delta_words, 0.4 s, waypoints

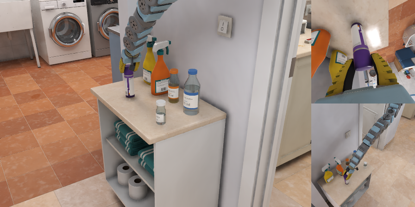R -142 531 1494, -21 80 57, -93 0 -35, 45. Base. Camera 678, -1 43 90, 100 1 0

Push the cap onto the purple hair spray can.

R down 3 open 18 B500500500
